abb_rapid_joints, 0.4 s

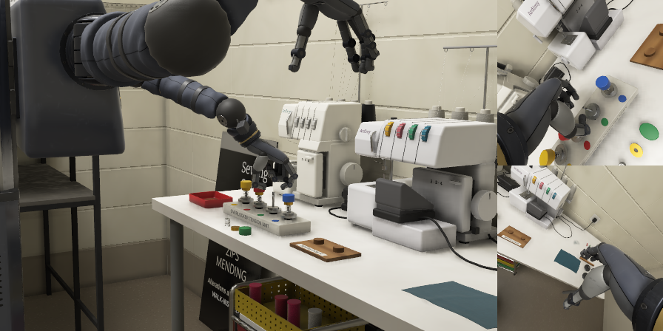R joints 90 91 -49 129 92 -92 39, 380 -363 1138, 0 0 -100, 100 0 0, 96, tips 15 -12 123, 21 106 124, 4 106 125, -13 107 122, -28 104 102. L joints 83 50 -106 104 48 -45 57, 567 183 827, 1 0 -100, -95 31 -1, 21, tips 17 -22 106, 17 -71 108, 7 -44 74, -10 -40 66, -21 -39 60. Torso joints 657. Base. Camera -169 -1252 1134, 42 90 -15, 91 -42 1
T_ROB_R: MoveAbsJ [89.6,90.9,-49.4,129.3,92.4,-92.2,38.7], vmax, fine, tool0;
T_ROB_R: g_MoveTo 96.0;
T_ROB_R: Set_thumb [14.9,-12.0,123.1];
T_ROB_R: Set_index [21.1,105.7,124.2];
T_ROB_R: Set_middle [3.9,106.3,125.3];
T_ROB_R: Set_ring [-12.5,106.7,121.6];
T_ROB_R: Set_little [-28.2,104.4,102.2];
T_ROB_L: MoveAbsJ [83.4,49.7,-105.9,104.4,47.7,-45.0,56.6], vmax, fine, tool0;
T_ROB_L: g_MoveTo 20.7;
T_ROB_L: Set_thumb [16.6,-22.0,106.5];
T_ROB_L: Set_index [16.6,-71.4,107.9];
T_ROB_L: Set_middle [6.7,-43.9,73.6];
T_ROB_L: Set_ring [-10.2,-40.0,65.8];
T_ROB_L: Set_little [-21.0,-39.2,59.6];
Set_torso [657.4];
Set_base [0.0,0.0,0.0];

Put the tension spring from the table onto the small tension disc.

T_ROB_R: MoveAbsJ [89.7,90.9,-49.4,129.3,92.5,-92.3,38.7], vmax, fine, tool0;
T_ROB_L: MoveAbsJ [86.2,58.4,-108.2,114.0,51.9,-41.6,45.7], vmax, fine, tool0;
T_ROB_L: g_MoveTo 20.8;
T_ROB_L: Set_thumb [16.6,-22.2,106.5];
T_ROB_L: Set_index [16.4,-71.7,107.9];
T_ROB_L: Set_middle [6.7,-43.9,72.8];
T_ROB_L: Set_ring [-10.3,-40.0,65.2];
T_ROB_L: Set_little [-20.9,-39.0,58.9];
Set_base [0.1,0.0,0.0];
